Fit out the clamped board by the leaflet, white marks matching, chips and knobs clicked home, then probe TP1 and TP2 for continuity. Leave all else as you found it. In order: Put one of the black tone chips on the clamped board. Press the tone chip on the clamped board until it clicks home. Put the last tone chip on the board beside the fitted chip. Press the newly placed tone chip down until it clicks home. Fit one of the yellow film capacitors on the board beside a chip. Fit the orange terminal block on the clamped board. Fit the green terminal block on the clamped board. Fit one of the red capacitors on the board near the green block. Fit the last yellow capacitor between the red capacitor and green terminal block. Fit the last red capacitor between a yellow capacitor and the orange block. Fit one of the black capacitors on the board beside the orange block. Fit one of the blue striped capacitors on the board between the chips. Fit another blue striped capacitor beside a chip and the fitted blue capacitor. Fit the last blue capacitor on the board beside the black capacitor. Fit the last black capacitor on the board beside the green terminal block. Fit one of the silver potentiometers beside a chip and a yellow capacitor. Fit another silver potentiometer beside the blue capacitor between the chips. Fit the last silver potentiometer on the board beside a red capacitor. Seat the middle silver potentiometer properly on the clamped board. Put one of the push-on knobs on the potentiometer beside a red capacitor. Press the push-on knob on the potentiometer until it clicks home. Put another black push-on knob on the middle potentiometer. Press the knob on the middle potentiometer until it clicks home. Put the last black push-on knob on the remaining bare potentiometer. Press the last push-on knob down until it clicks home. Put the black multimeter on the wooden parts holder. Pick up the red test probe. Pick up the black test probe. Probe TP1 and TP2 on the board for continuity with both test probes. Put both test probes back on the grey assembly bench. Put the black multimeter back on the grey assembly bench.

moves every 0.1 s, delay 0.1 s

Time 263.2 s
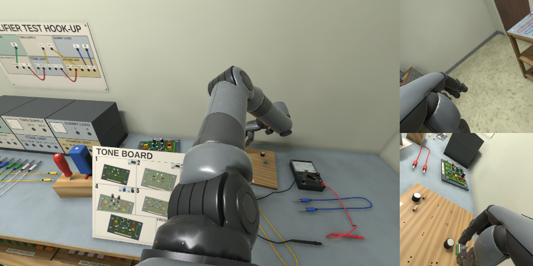C536 R548630412494600501412494546003t515532624i524558625m506544568r487540560e521540351 L371554181499600500599501489096t517513622i529394623m506393625r482393621e443554115 E417535

R446496510500491500500m500500497r500501498
R447497509500492500500
R446498508500493501500
R445498507500493501500t505515496m500501499r500501499
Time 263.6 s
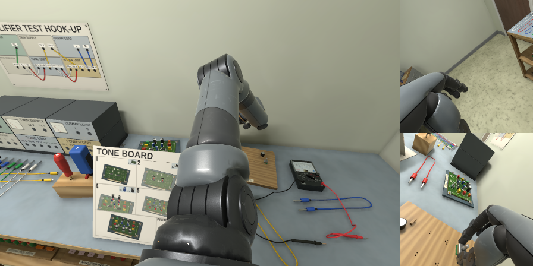C536 R525629417493600500407494535003t515532624i524558625m506544564r487541557e514533351 L371554181499600500599501489096t517513622i529394623m506393625r482393621e443554116 E417535

R445498506500494500500
R446498505500495500500
R446499504500495500500
R445499503500496501500
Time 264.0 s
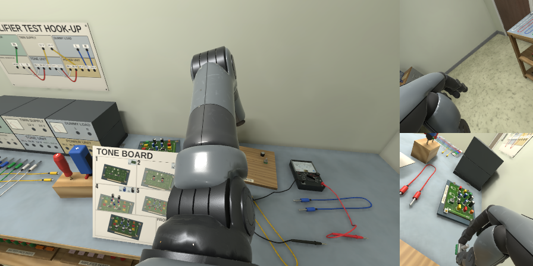C536 R501628419493600499404494527003t516532624i524558625m506545564r486542557e510529349 L371554181499600500599501489096t517513622i529394623m506393625r482393621e443554116 E417535

R445500502500497501500
R445500501500497500500
R445500499
R445501497500499501500
